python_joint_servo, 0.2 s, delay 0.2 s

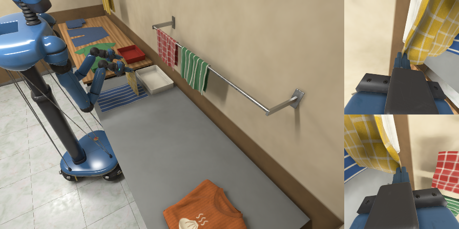R joints -31 2 135 -27 -80 -69, 528 -67 281, 88 0 -47, 47 0 88, 3. L joints -11 -4 141 -9 -76 -83, 529 168 281, 88 0 -47, -47 0 -88, 3. Torso joints 677. Base. Camera 129 -1434 1133, 35 62 -70, 87 -50 -1
right.servo_j([-0.535, 0.033, 2.358, -0.474, -1.401, -1.207])
right.gripper.move(0.003)
left.servo_j([-0.183, -0.064, 2.464, -0.162, -1.327, -1.442])
left.gripper.move(0.003)
torso.move(0.677)
base.move(0.000, 0.000, 0.000)

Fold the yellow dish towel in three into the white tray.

right.servo_j([-0.507, 0.077, 2.305, -0.452, -1.391, -1.227])
right.gripper.move(0.005)
left.servo_j([-0.167, -0.010, 2.407, -0.149, -1.332, -1.457])
left.gripper.move(0.000)
